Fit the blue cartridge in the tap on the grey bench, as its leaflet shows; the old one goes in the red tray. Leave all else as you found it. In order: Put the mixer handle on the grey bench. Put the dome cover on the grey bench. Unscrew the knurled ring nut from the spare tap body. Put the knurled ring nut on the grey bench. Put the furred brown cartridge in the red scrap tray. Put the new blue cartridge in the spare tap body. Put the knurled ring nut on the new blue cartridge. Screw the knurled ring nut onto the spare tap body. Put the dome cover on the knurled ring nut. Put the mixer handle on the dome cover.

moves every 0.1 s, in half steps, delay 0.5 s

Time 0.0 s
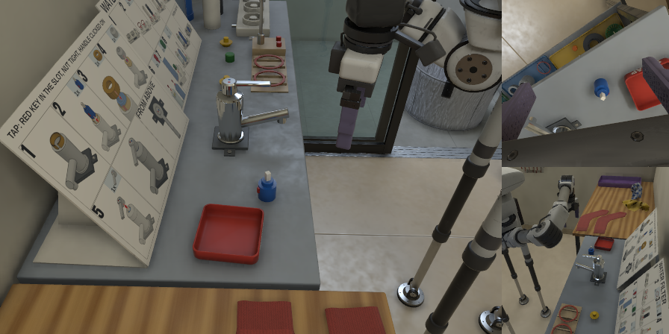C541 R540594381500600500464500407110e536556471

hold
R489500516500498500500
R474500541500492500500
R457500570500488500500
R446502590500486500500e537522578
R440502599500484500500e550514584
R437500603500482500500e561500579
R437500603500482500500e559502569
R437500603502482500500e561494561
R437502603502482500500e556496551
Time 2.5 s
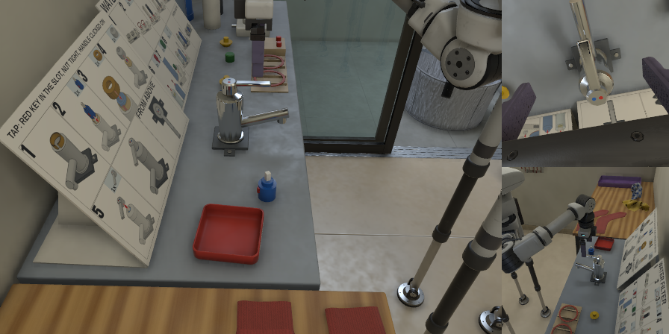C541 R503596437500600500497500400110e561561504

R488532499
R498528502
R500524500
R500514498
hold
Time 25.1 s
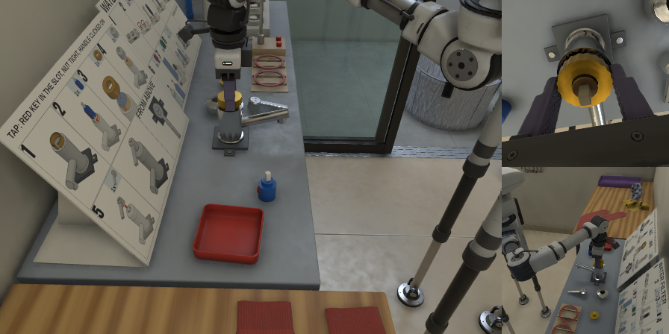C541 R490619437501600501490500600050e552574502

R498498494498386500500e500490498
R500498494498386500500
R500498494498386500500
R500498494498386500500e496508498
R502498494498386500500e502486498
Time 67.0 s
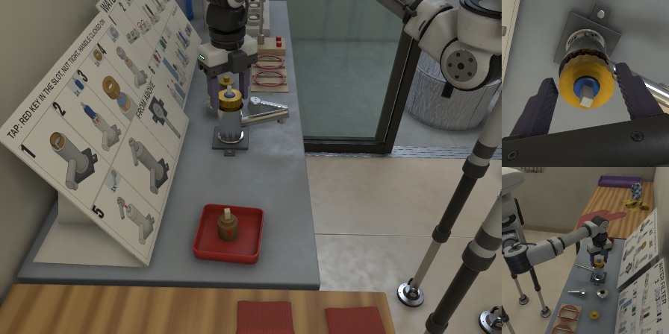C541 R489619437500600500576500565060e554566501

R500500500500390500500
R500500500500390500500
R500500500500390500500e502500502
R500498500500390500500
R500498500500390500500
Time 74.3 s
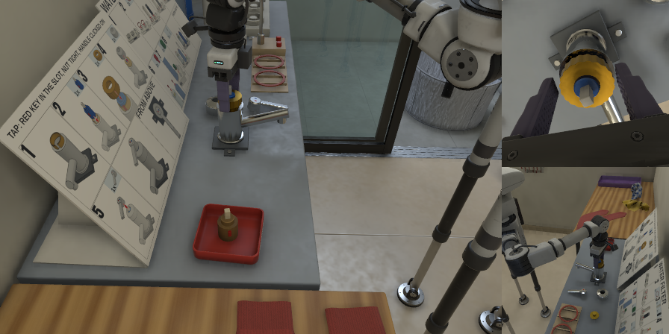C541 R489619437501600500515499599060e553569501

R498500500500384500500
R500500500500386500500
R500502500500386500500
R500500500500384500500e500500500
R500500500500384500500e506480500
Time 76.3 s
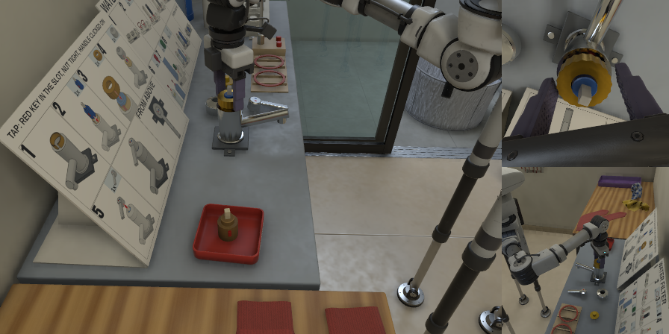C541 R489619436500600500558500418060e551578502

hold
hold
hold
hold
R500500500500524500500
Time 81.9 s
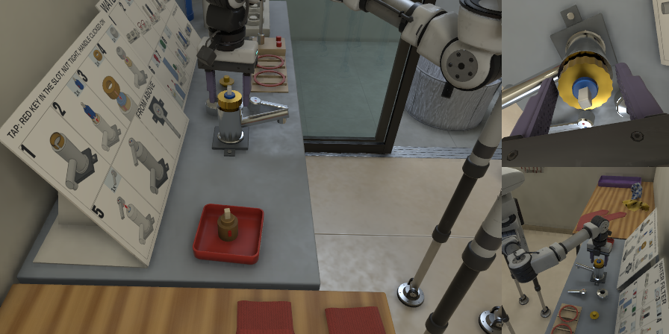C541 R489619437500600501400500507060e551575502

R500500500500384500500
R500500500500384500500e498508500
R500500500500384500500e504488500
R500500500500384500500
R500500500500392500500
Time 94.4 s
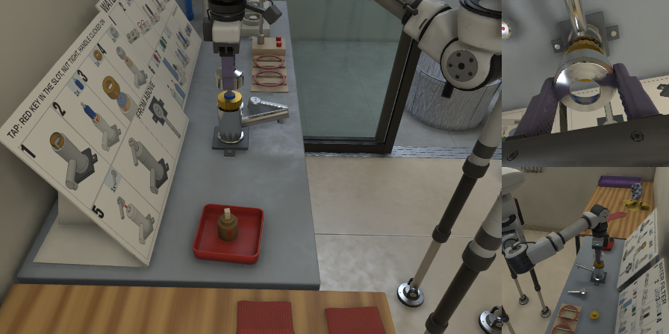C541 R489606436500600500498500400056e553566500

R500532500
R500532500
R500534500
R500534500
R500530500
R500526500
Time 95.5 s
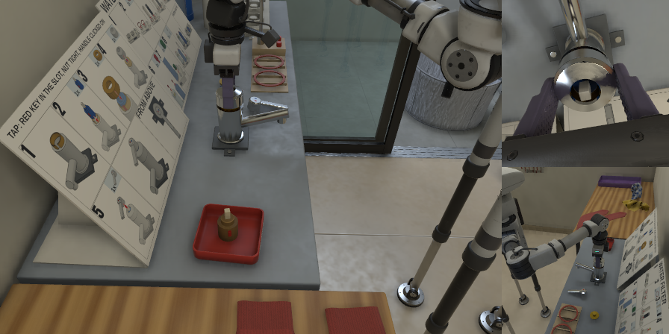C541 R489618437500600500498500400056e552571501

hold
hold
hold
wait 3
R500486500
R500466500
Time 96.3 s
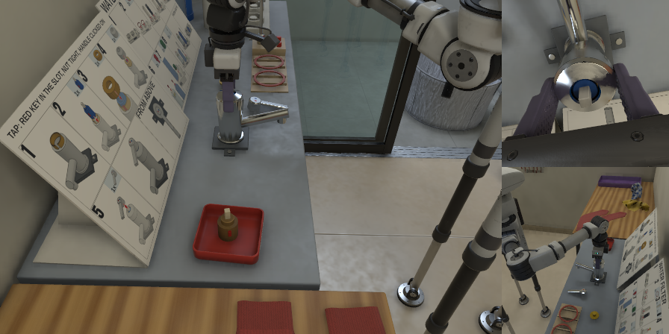C541 R489619437500600500498500400056e552572502

R500446500
R500434500
R507440514500500502482
R524458539500500506500
R537488564499500512500
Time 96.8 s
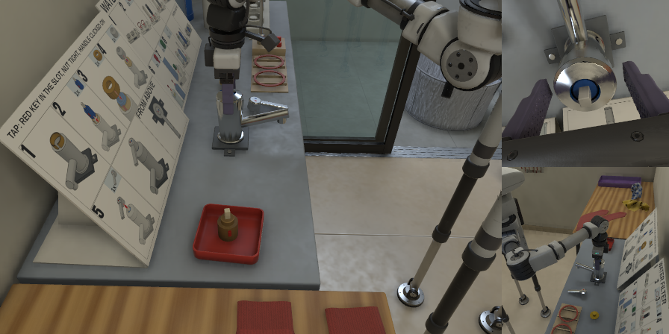C541 R489619437500600500498500400074e552572502

R545518576501500514500
R547544576501500512500
R547556574499500512500
R543562572499500512500
R541566568501502512500
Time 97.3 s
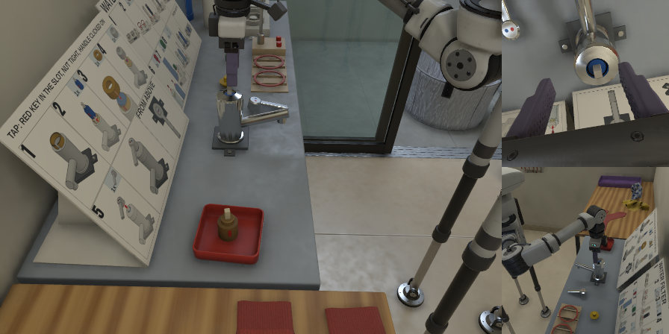C541 R492605442497600500498500400059e556566503

R534564556502500510500
R524558541500500510500
R513540523
R506520510
hold
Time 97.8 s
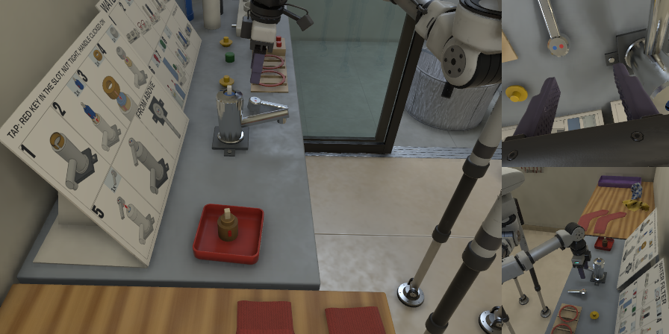C541 R503617461485599500498500400056e579575518

hold
hold
R494514500
R486528499
R480540499500498500500
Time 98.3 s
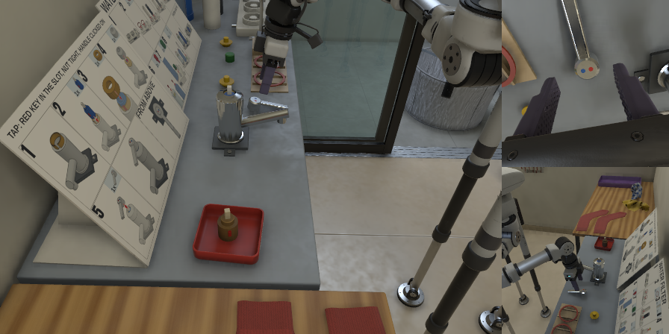C541 R508628469479598500498500400056e592584523

R476544499
R482542499
R488536499
R494530500
R494526500
R496516500
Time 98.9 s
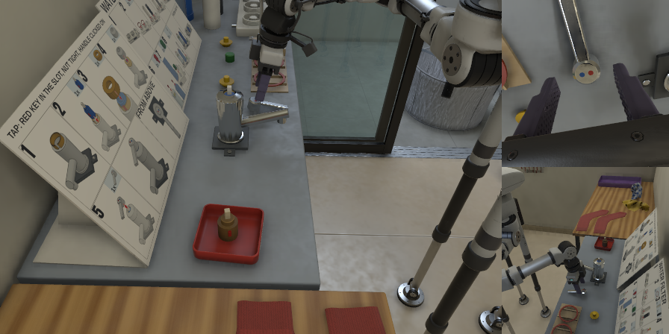C541 R505634469480598500499500400056e590586523

hold
hold
R500500500500498500462
hold
hold
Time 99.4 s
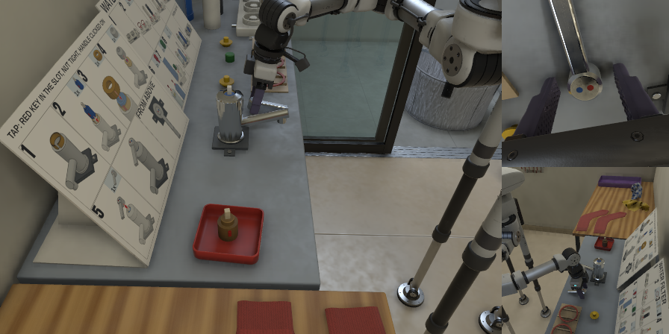C541 R502642469479598500499500400056e588590523

hold
hold
hold
hold
hold
R500488500
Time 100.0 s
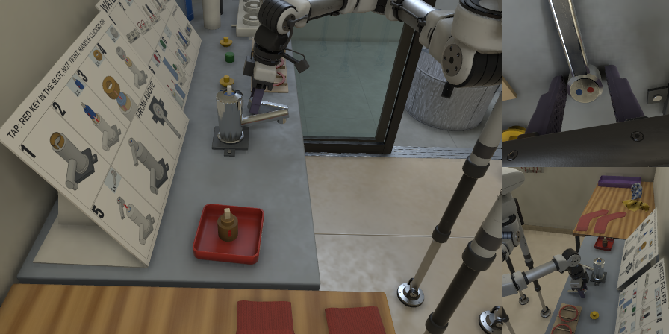C541 R502643469479598500500500400033e588591523

R500472498
R496442490500502496500
R493418480500502492500
R486404463501500488500
R478402447501500486500
R473408433501500486500
R469414423501500488500
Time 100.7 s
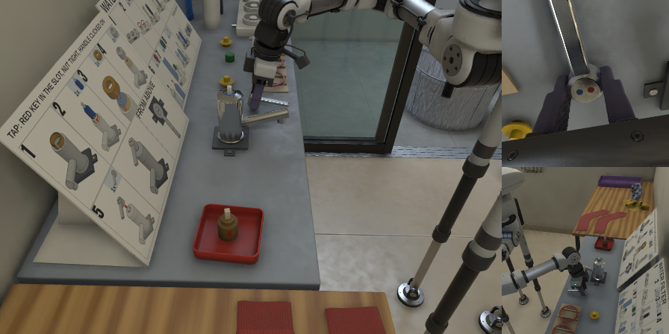C541 R502640468479598500500500400031e588590523

R464424414499502488500
R462438412499502488500
R467474424499500488500
R477506443500500490500
R487514469
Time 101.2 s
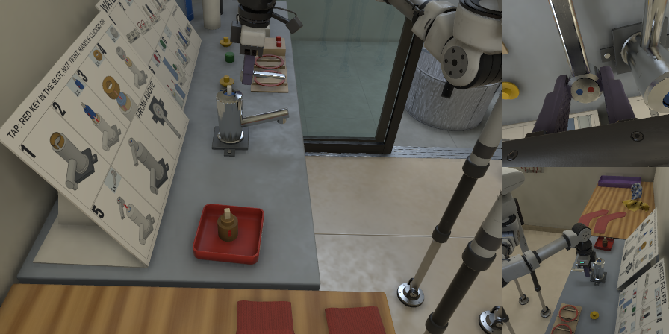C541 R497615456490600500499500400031e573574516

hold
R500500500
hold
hold
R500502500500498500500
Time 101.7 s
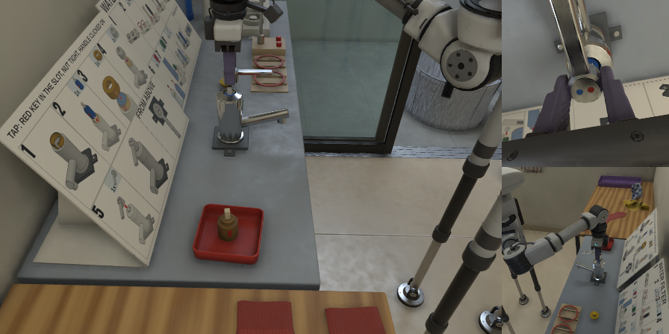C541 R489607437500600500498500400031e554566501

R500506500
R498516500500498500500
R498524500
R500526500
R500524500
R500522500
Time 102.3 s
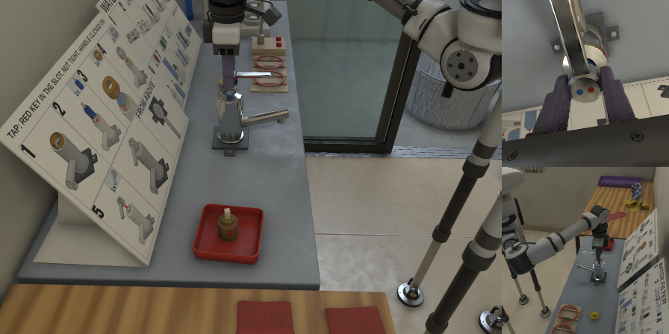C541 R489607436500600500499500400031e553566500

R500526500
R500528500
R500524498
hold
hold
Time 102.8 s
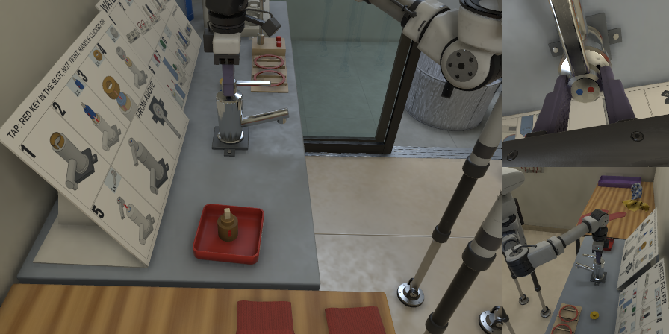C541 R489612437500600500499500400031e553569501

R500506498
R500496498
R500494498
hold
hold
R500496498
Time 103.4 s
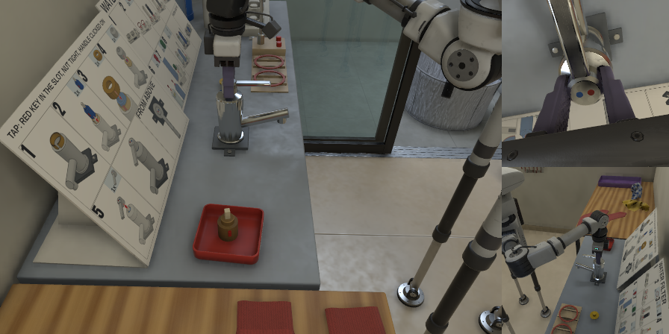C541 R489613437499600500499500400031e553569501

R500498498500500500529
R500500498
hold
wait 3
R500498500
R500488500
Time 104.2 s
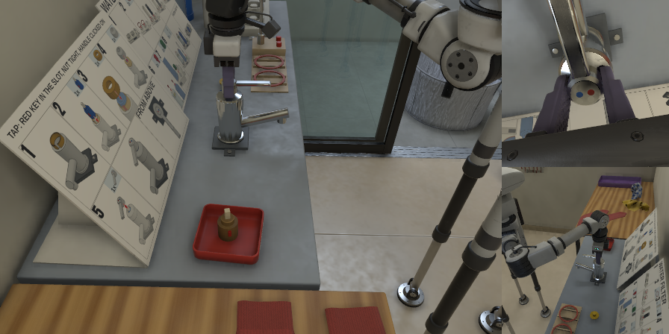C541 R489613437500600500499500400031e553569501

R500478500
R500466500
R502456500500500500520
R506434500
R518418501
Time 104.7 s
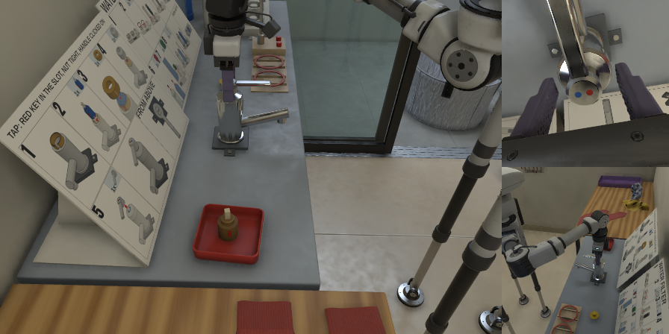C541 R489613436500600500499500400060e552569501

R548424498
R576442497
R580460500
R564472499
R536486500
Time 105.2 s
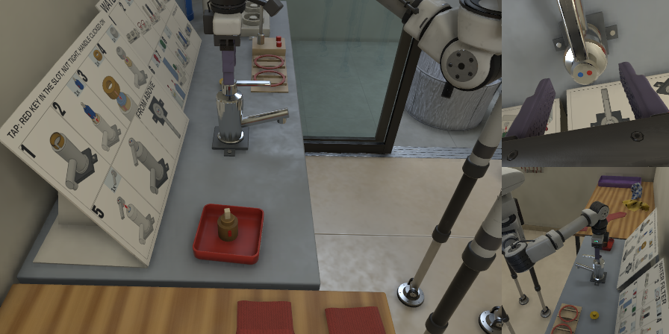C541 R490600437500600500499500400074e553564499

hold
hold
hold
hold
hold
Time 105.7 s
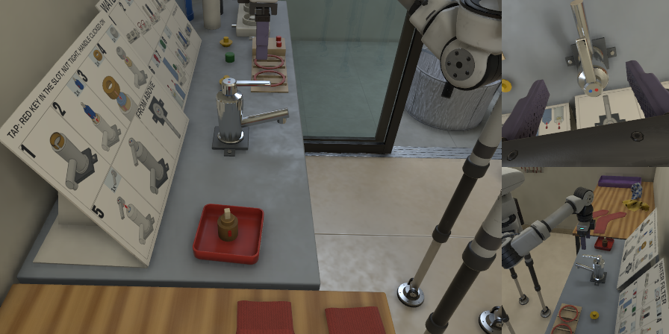C541 R506588436499600500499500400080e561557503

hold
hold
hold
hold
hold
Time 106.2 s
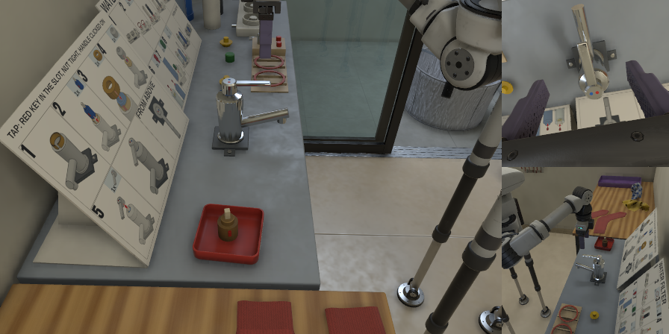C541 R507588436500600500499500400080e562557503

hold
hold
hold
hold
hold
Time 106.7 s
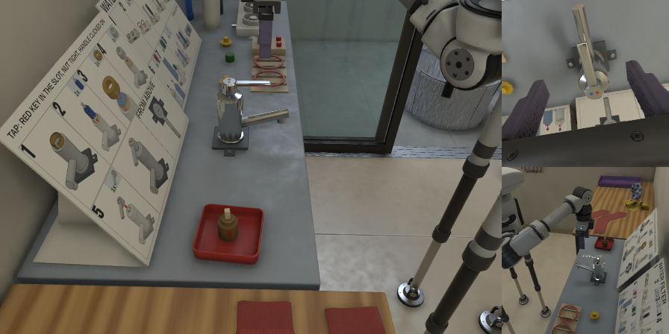C541 R506588436500600500499500400080e562557503

done
